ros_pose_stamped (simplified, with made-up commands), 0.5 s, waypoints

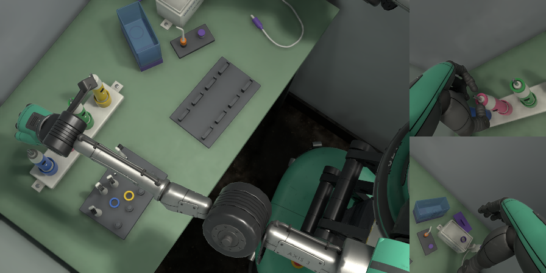R 575 -223 354, 0 0 -100, 100 0 0, 96, tips 15 -12 123, 21 106 124, 4 106 125, -13 107 122, -28 104 102. L 753 184 169, -4 -5 -100, -100 4 4, 13, tips 17 -26 107, 18 -65 108, 6 -43 69, -10 -41 61, -22 -40 56. Base. Camera 344 348 1309, 9 -24 -97, -91 -42 2
right_pose: {position: {x: 0.5748, y: -0.2233, z: 0.3540}, orientation: {x: -0.707, y: -0.707, z: 0.001, w: 0.001}}
right_gripper: {position: 0.0960}
right_thumb: {thumb_x: 0.0149, thumb_y: -0.0120, thumb_z: 0.1231}
right_index: {index_x: 0.0211, index_y: 0.1056, index_z: 0.1242}
right_middle: {middle_x: 0.0039, middle_y: 0.1063, middle_z: 0.1253}
right_ring: {ring_x: -0.0125, ring_y: 0.1067, ring_z: 0.1216}
right_little: {little_x: -0.0281, little_y: 0.1044, little_z: 0.1022}
left_pose: {position: {x: 0.7526, y: 0.1845, z: 0.1689}, orientation: {x: 0.694, y: -0.719, z: 0.003, w: 0.029}}
left_gripper: {position: 0.0128}
left_thumb: {thumb_x: 0.0174, thumb_y: -0.0263, thumb_z: 0.1069}
left_index: {index_x: 0.0176, index_y: -0.0650, index_z: 0.1081}
left_middle: {middle_x: 0.0065, middle_y: -0.0433, middle_z: 0.0689}
left_ring: {ring_x: -0.0099, ring_y: -0.0413, ring_z: 0.0610}
left_little: {little_x: -0.0217, little_y: -0.0404, little_z: 0.0555}
base: {forward: 0.0000, left: 0.0000, turn_left: 0.000}

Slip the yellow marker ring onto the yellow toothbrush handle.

right_pose: {position: {x: 0.5740, y: -0.2234, z: 0.3534}, orientation: {x: -0.707, y: -0.707, z: -0.001, w: 0.001}}
left_pose: {position: {x: 0.7124, y: 0.1937, z: 0.1887}, orientation: {x: 0.752, y: -0.659, z: 0.003, w: 0.026}}
left_gripper: {position: 0.0177}
left_thumb: {thumb_x: 0.0164, thumb_y: -0.0243, thumb_z: 0.1069}
left_index: {index_x: 0.0167, index_y: -0.0700, index_z: 0.1080}
left_middle: {middle_x: 0.0065, middle_y: -0.0432, middle_z: 0.0740}
left_ring: {ring_x: -0.0099, ring_y: -0.0412, ring_z: 0.0640}
left_little: {little_x: -0.0208, little_y: -0.0394, little_z: 0.0586}
base: {forward: -0.0002, left: 0.0000, turn_left: 0.000}
